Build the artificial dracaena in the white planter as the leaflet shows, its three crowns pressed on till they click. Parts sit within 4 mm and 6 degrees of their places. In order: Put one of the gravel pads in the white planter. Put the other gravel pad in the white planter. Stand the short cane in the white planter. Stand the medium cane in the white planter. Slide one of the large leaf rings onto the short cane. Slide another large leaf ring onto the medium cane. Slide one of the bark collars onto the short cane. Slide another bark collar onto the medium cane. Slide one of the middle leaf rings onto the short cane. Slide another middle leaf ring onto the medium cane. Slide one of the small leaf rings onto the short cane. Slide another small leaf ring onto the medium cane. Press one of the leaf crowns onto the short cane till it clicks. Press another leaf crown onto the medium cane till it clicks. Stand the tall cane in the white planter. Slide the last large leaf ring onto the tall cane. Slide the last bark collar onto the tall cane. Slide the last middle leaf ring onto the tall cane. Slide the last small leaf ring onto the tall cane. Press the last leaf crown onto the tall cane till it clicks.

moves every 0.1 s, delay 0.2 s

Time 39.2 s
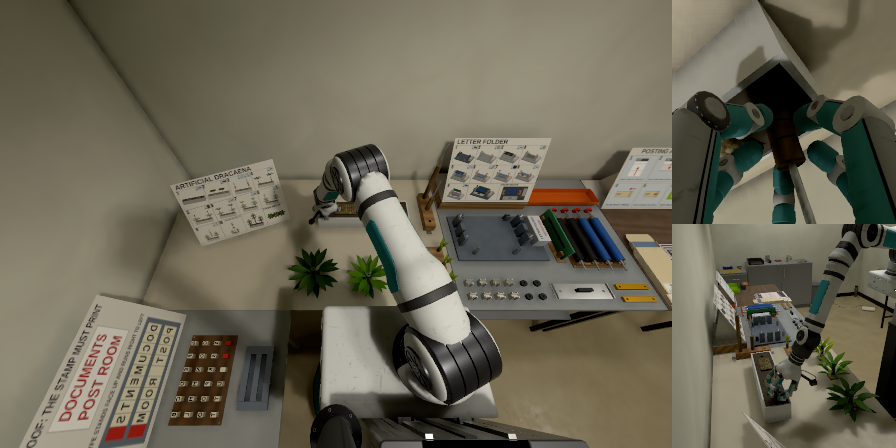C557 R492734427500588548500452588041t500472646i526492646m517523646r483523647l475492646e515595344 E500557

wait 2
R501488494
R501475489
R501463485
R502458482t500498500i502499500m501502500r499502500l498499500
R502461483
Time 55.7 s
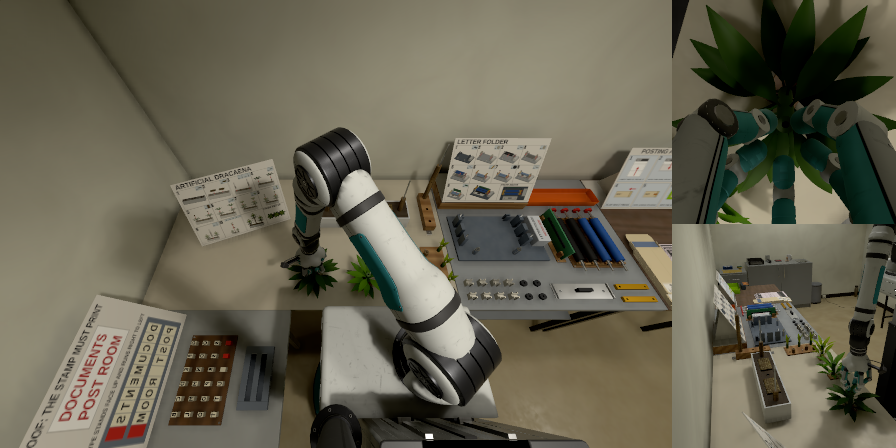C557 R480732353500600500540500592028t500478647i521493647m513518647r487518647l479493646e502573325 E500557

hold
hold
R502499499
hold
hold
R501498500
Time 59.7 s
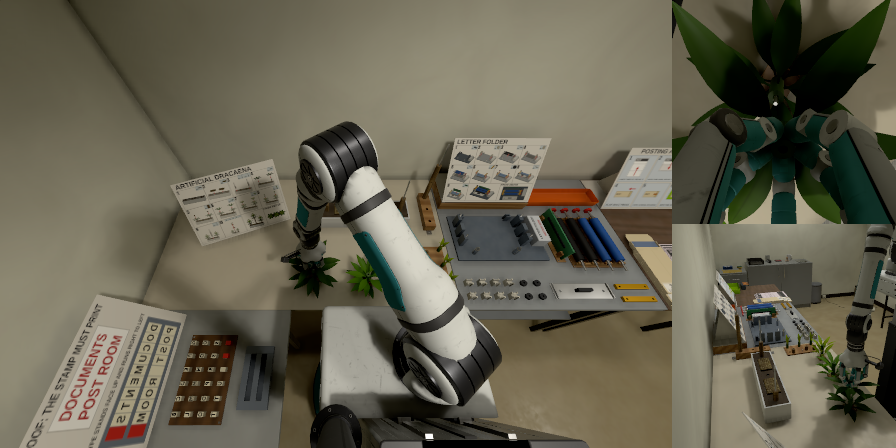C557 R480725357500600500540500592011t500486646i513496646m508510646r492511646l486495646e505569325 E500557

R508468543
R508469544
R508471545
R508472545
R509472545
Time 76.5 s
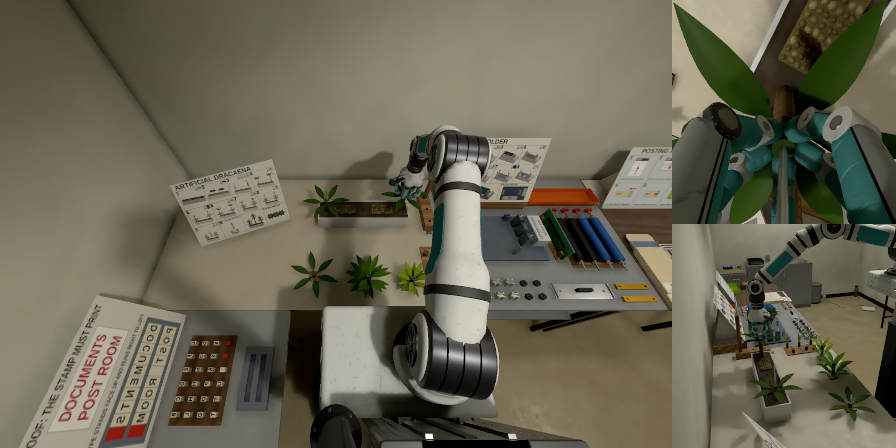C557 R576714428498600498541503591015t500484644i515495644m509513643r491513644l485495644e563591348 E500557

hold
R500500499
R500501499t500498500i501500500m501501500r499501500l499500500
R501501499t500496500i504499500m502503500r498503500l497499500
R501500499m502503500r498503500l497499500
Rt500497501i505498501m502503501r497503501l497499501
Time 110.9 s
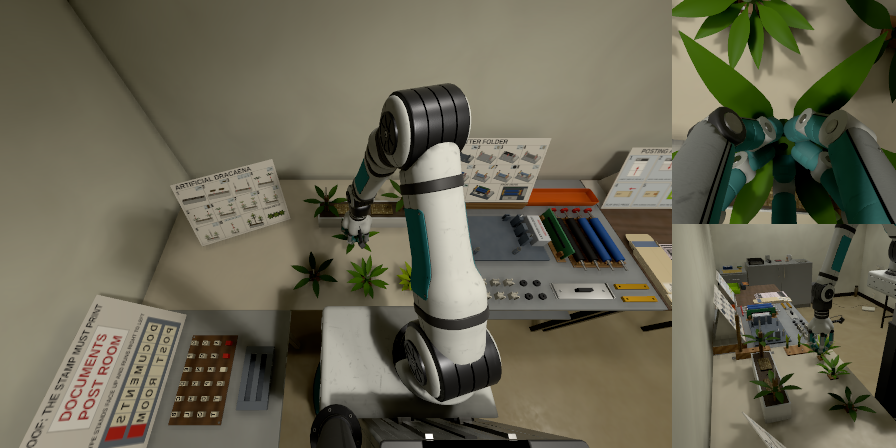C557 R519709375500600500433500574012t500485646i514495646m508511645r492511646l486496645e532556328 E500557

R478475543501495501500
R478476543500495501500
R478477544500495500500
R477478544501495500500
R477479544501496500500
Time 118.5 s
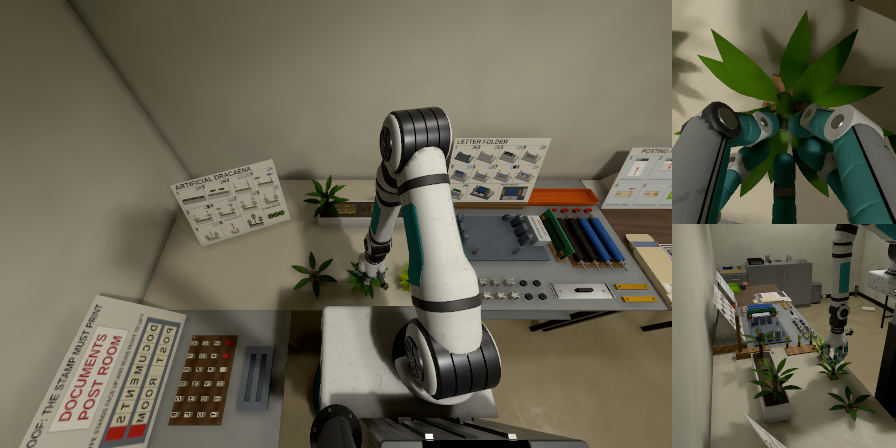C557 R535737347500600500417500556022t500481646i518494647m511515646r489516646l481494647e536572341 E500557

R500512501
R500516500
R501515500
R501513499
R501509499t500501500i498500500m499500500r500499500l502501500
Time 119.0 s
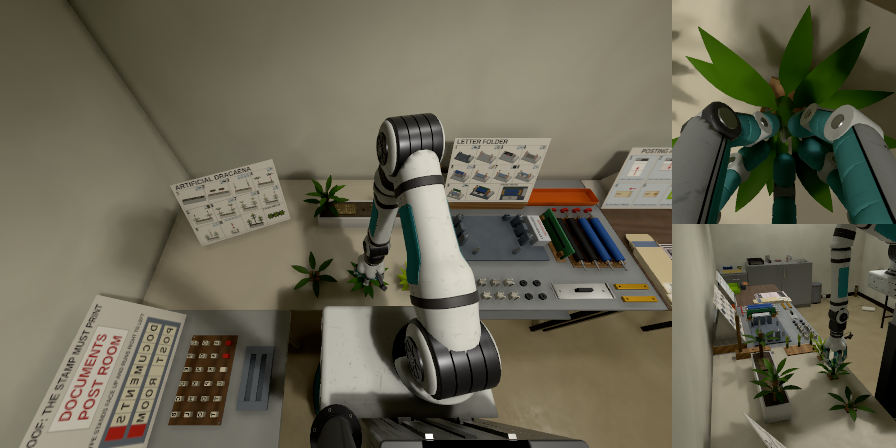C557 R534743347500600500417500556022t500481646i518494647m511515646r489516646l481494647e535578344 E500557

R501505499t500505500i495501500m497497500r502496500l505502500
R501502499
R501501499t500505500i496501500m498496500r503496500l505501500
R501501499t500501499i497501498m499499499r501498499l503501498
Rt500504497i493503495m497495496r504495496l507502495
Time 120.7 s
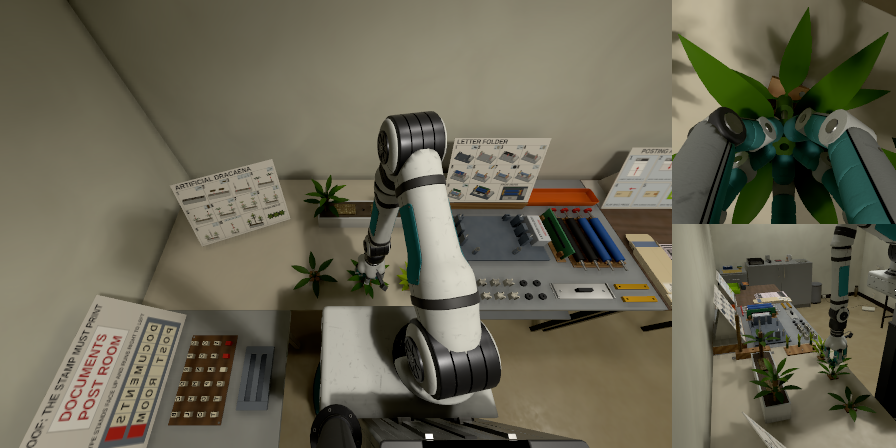C557 R534738347500600501417500556013t500486646i513495646m508512645r491512645l487496646e535573341 E500557

R513467522t500507496i489505494m494492495r507491494l511503494
R518465532t500506497i490504495m495493496r506492495l509502495
R521465538t500505497i492504495m496494496r505493496l508502496
R522467540500501500500t500506497i490504494m495493495r506492495l509502495
R522468540t500507496i489505493m494491494r507491494l511503494
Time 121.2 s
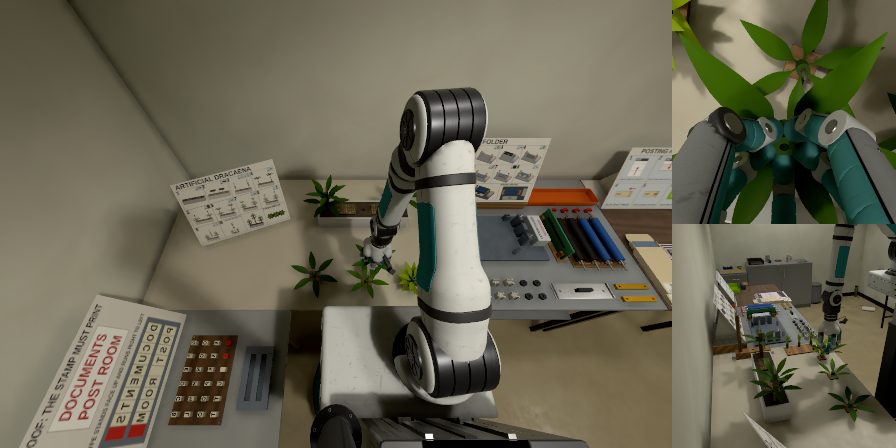C557 R539720357500600501417500556013t500486645i513495646m508512645r491512645l487496646e542558332 E500557

R522468540500501500500t500506497i491504494m495493495r506492494l509502495
R523469541t500504498i493503496m497494497r505494496l507502496
R523470542500501499500
R523470543
R523471542500501500500i492504496
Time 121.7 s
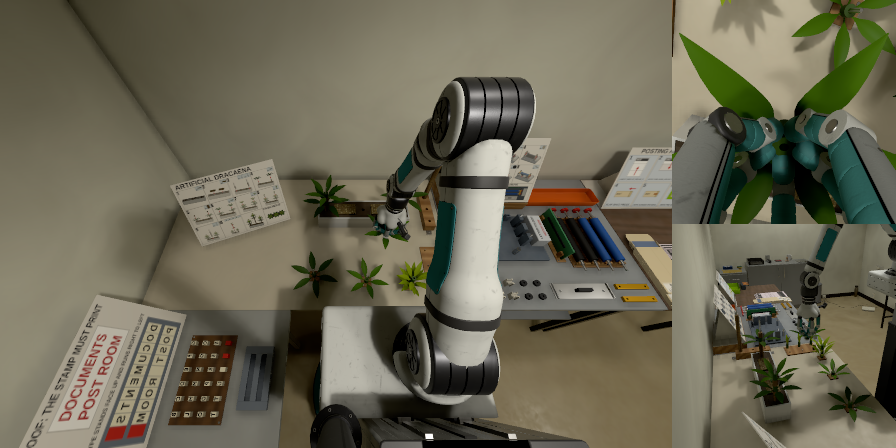C557 R551703379500600500418499557013t500486645i513495646m508512645r491512645l486496646e550552327 E500557

R524472542
R523472543501501500500
R524473543
R524474543
R524476543500501500500
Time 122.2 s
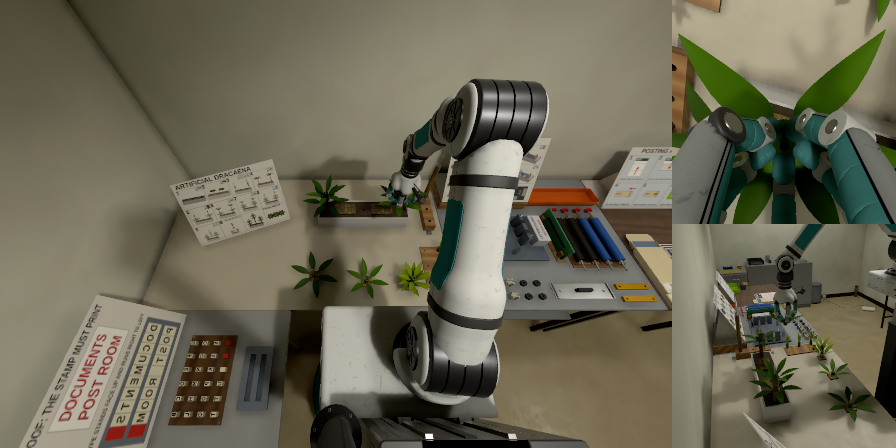C557 R563687402500600500419500558013t500486646i514495646m509512646r491512646l487496646e555554328 E500557

R522479542
R519488534
R514497524t500506497i490505494m495493495r505493495l508501496
R508507513i489505493m494492494r506491494l510502495
R503513504501501499500t500505498i492504495m496494496r504494496l507501497
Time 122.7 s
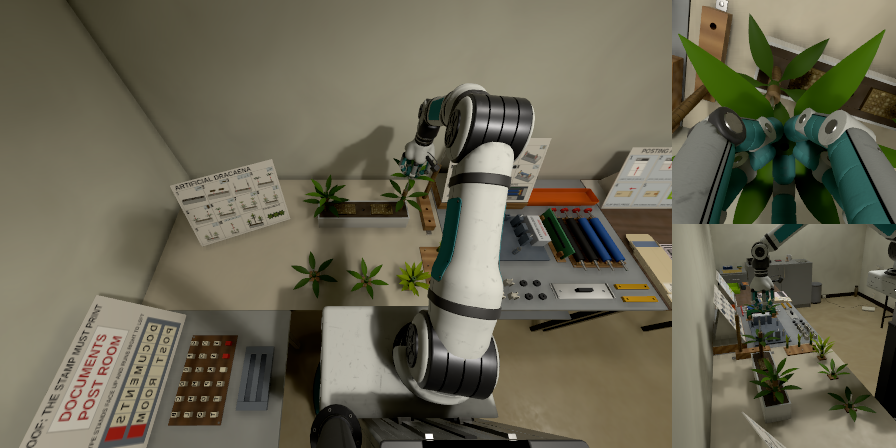C557 R574677425500600500419500559013t500486646i514495646m509512646r491512646l487496646e560565336 E500557

R501510500
R500503499501500500500r505494496
Rt500505497l508502496
hold
R500500499
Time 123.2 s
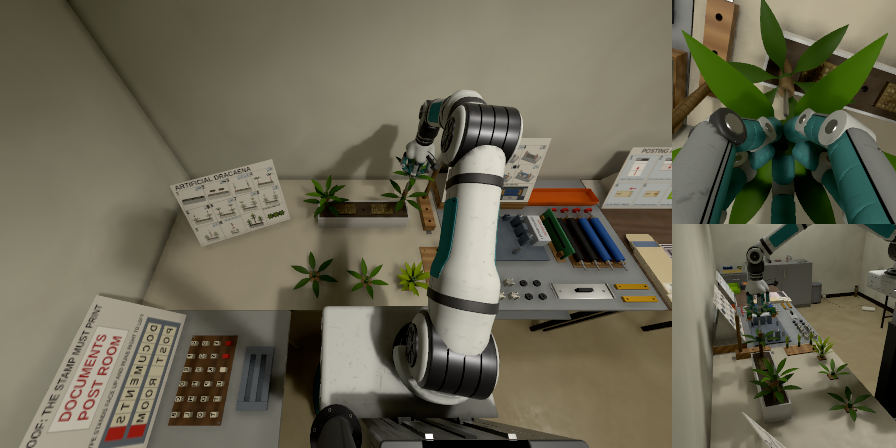C557 R576681428500600501420500560013t500486646i513495646m508512645r491512645l486495646e561569339 E500557

R499505499499500498500
R499511498498499497500
R499511498
R500508498500500499500
R500506498
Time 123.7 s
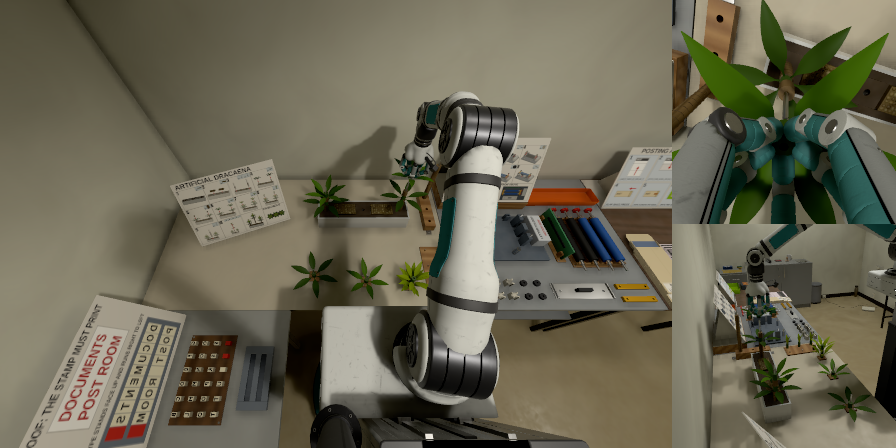C557 R576683428503600499419502559013t500486646i513495646m508512645r491512645l486496646e561571340 E500557

R500506499
R501504499
R501501499
hold
hold
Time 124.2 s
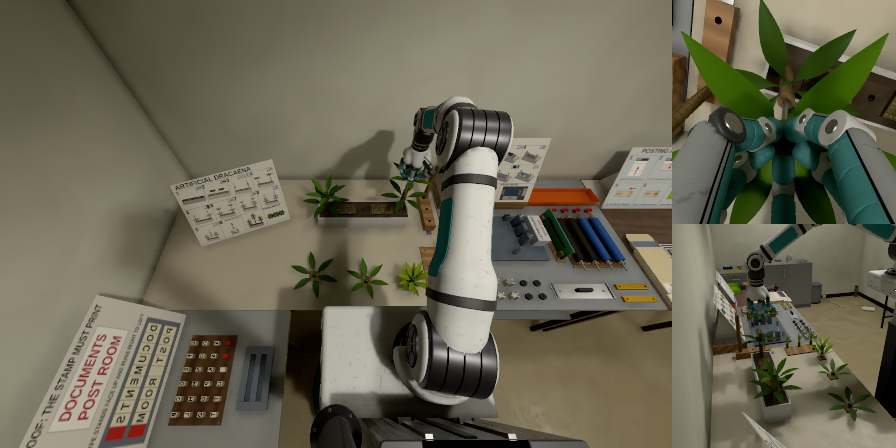C557 R576687428504600499419503559013t500486646i513495646m508512645r491512645l486496646e561573341 E500557

R500510499
R501522499
R501528498
R501525499
R500517498
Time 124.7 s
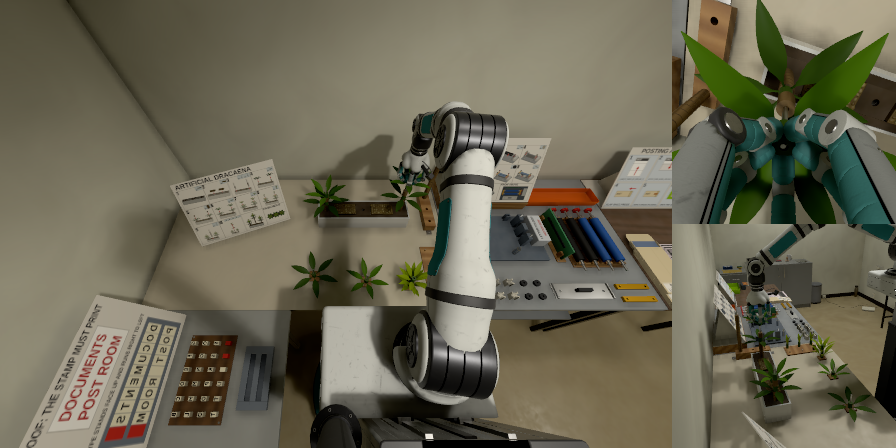C557 R576694428504600499419503559013t500486646i513495646m508512645r491512645l486496646e561576343 E500557

R500508498t500504498i494503497m498496498r504496497l506502497
Rt500501499i498501499m499499499r501499499l502501499
Rt500499500i501500500m500501500r499500500l499500500
hold
Rt500499500m501500500r499500500l499499500
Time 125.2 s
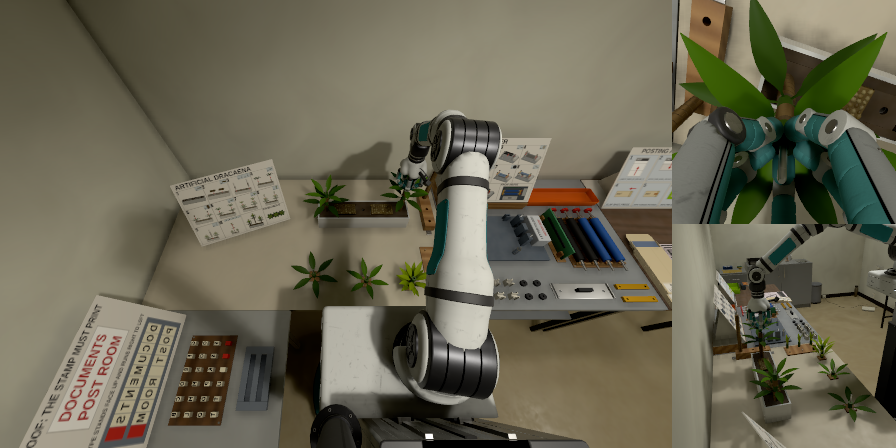C557 R576700428504600499419503559015t500485646i514495646m509513645r490513646l486496646e561580345 E500557

Rt500499500i501500500m501500500r500501500
Rt500497500i503499500m502502500r499503500l497499500
Rt500494500i507498500m503505500r497505500l494498500
Rm503505500
Rm503503501
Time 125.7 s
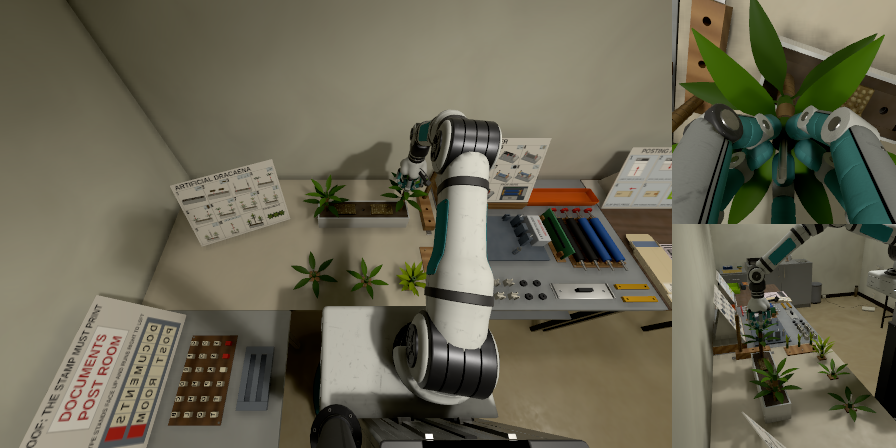C557 R576700428504600499419503559020t500482646i516494646m510514645r489515646l483495646e561580345 E500557

hold
Rt500499501m501501501r500501501
hold
hold
hold
R501487499
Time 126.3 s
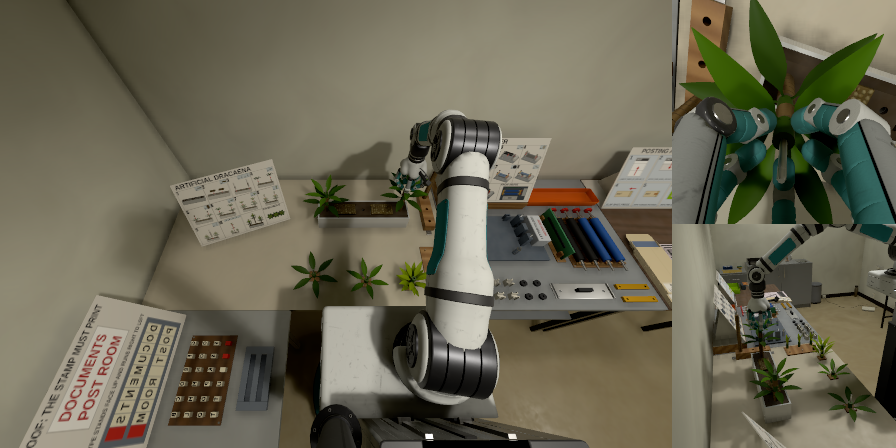C557 R576700428504600499419503559030t500477647i522493646m513518646r486519647l479493646e561580345 E500557

R501475499t500498500i502500500m501501500r499501500l498499500
R500468499t500495500i505499500m503504500r497504500l495498500
R500470497t500492500i508498500m505507500r495507500l492497500
R501477490500501500500t500490500i510497500m506509500r494508500l490497500
R502488480500502501500t500489500i511496500m507510500r493509500l489497500
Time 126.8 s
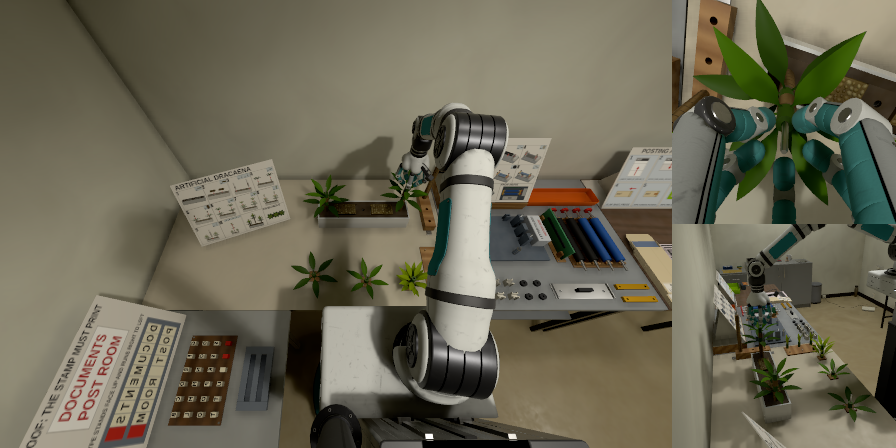C557 R576692428504600500419503559033t500475647i523493646m514519646r486520647l477492646e561575342 E500557

R502499466500504501500t500489500i511496500m507510500r493509500l489497500
R502505455500505500500t500489500i511496500m507509500r493510500l489496500
R502510449500506500500t500489500i511496500m507509500r493510500l489496500
R503514448500506501500t500489500i511496500m507509500r493510500l489496500
R503516448500507501500t500489500i511496500m507510500r493509500l489496500
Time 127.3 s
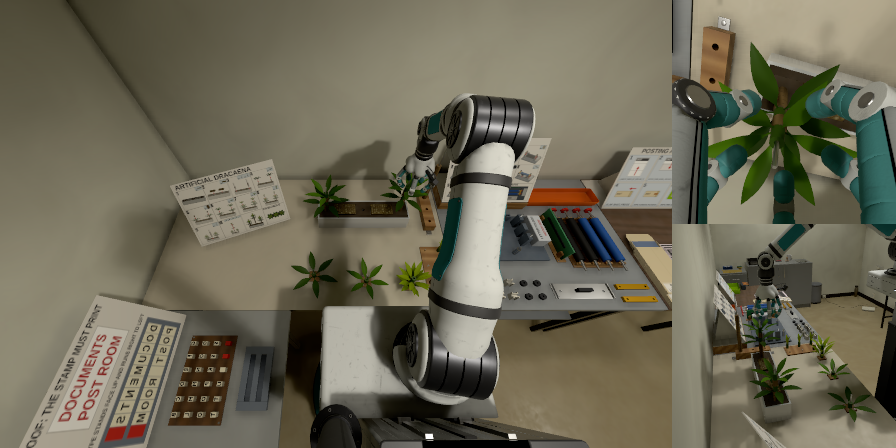C557 R577687415503600500422503563066t500458647i539487646m524533646r476533647l462488646e561563334 E500557

R503517449500507501500t500489500i511496500m507510500r493509500l489496500
R503518449499507501500t500489500i511497500m507510500r493509500l488496500
R503519449499507501500t500489500i511497500m507509500r493510500l488497500
R502519450500507500500t500489500i511497500m507509500r493510500l489497500
R502520450500507500500t500489500i511496500m507509500r493510500l489497500
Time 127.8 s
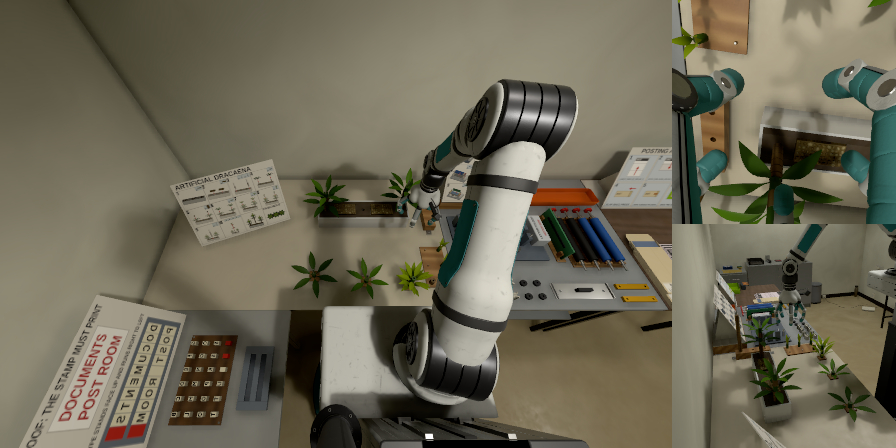C557 R578696388502600500431501572101t500441647i555482646m534547647r466547647l445482647e563553326 E500557

R502521450500507501500t500491500i510497500m506509500r494508500l490497500
R503522450500507501500
R503523451500506500500i504499500
R503525453500506500500
R502526459500506500500
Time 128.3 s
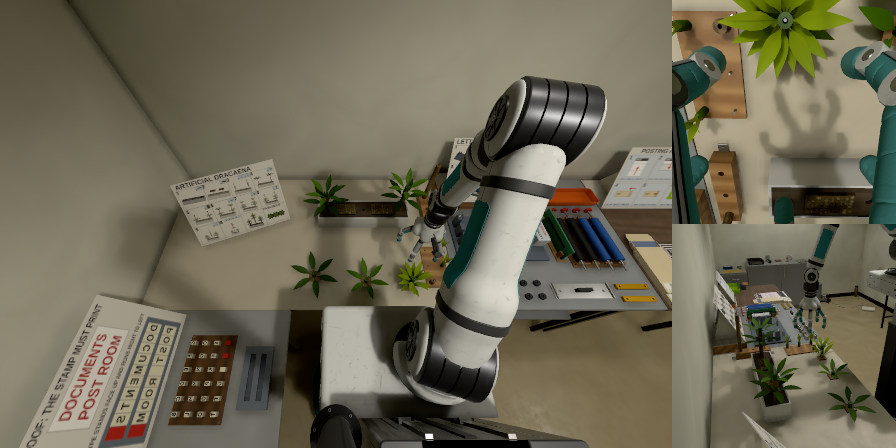C557 R579708361500600500441500581133t500425647i571477647m544561647r456560647l429477647e567551323 E500557

R502526467500505500500
R501524479
R500521491
R500512497
hold
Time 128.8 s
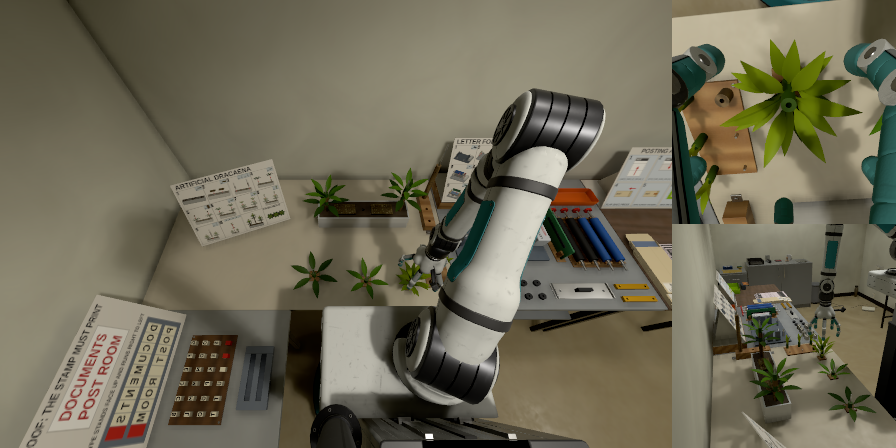C557 R580722342500600500449500586135t500425647i572477647m544561647r456561647l428477647e574558328 E500557

hold
hold
R500506500
R500513501
R500516500
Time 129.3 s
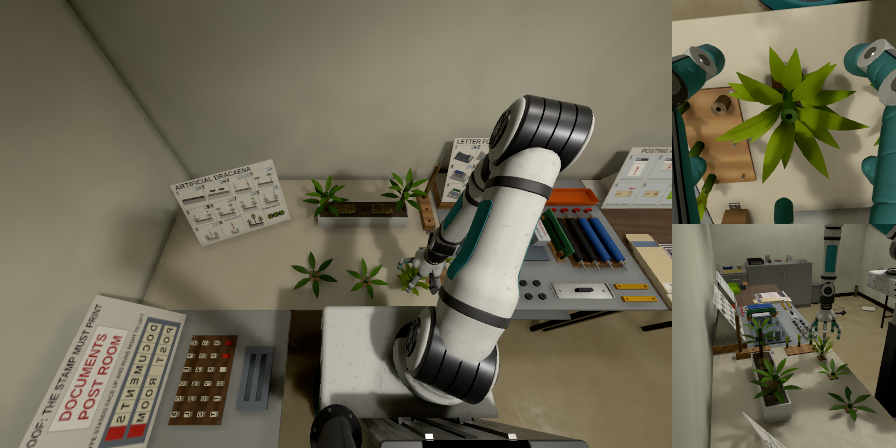C557 R580725342500600500448500586135t500425647i572477647m544561647r456561647l428477647e575561330 E500557

R500515499500500500500
R500512499
R500509499
hold
hold
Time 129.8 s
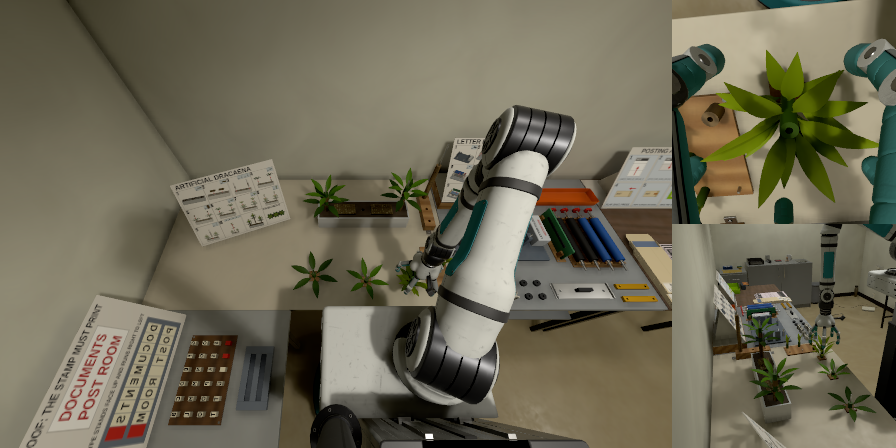C557 R580733342500600500448500586135t500425647i572477647m544561647r456561647l428477647e577568334 E500557

hold
Rt500504500i497501500m499498500r501499500l503501500
Rt500507500i494502500m496495500r503496500l506502500
Rt500510500i491503500m495492500r505493500l509503500
Rt500509500i490503500m494491500r506492500l510503500
Ri490503500m494491500r506492500l510503500
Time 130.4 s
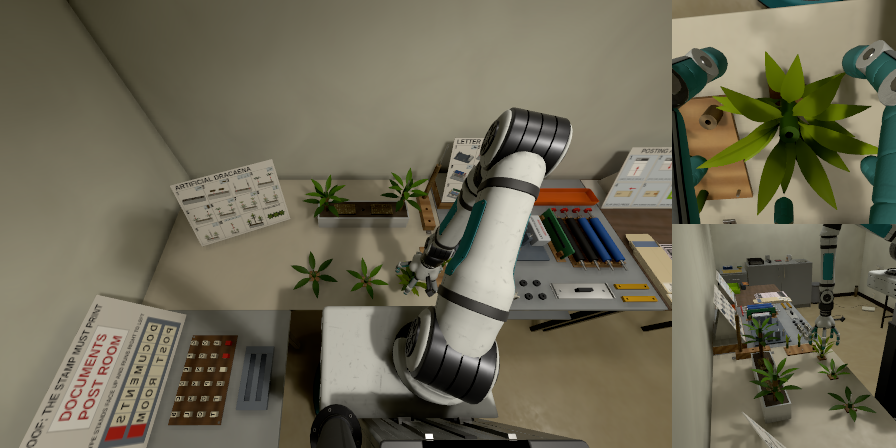C557 R580734342500600500449500586127t500430647i568478647m542558647r457558647l432478647e577569335 E500557

Rt500504500i495501500m497497500r505493500l505501500
Rt500492500i501499500m497496500r502497500l499499500
Rt500495500i498500500m499499500r500500499l501500500
Rt500501500i493502500m496495500r502497500l507502500
Rt500508499i487504499m494492499r506492499l513504499
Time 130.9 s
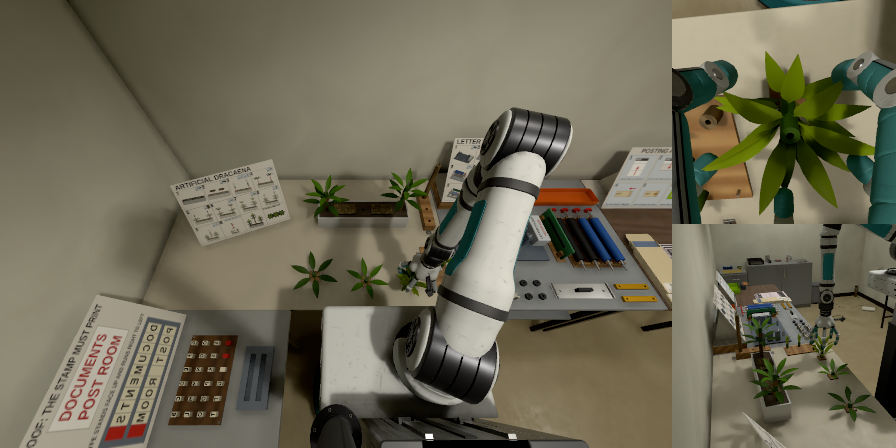C557 R580734342500600500449500586109t500435647i561481647m536550647r464549647l439481647e577569335 E500557

Rt500509500i486504499m493490499r507490499l514504499
Rt500507500
Rt500507500i493500500m498496500r502496500l507499500
Rt500504500i499497500m502500500r499500500l502497500
Rt500502500i502496500m504503500r496503500l499496500
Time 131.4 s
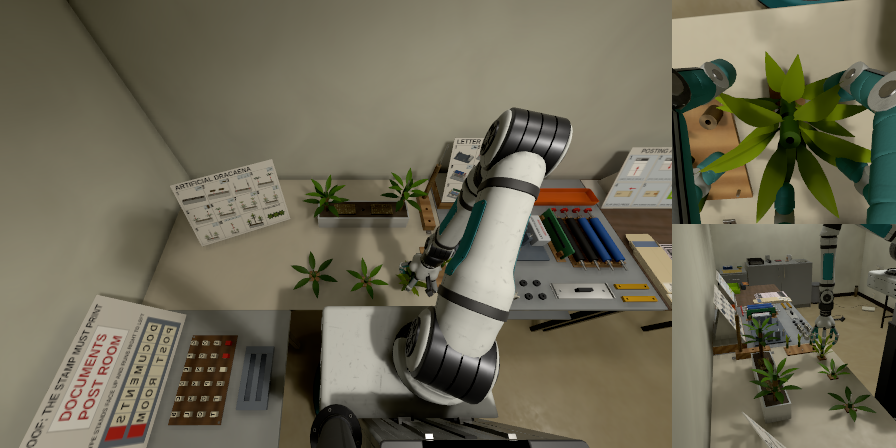C557 R580734342500600500448500586096t500435647i552485646m530542646r470543646l447485646e577569335 E500557

Rt500500501i503495500m505504500r495505500l497495500
Rm504505500r497504500l496495500
R500493499t500503500m500502500r500501500l499497500
R500482499t500507500i495500500m496496500r503496500l506500500
R498474501t500508500i491502500m494492500r505493500l510503500
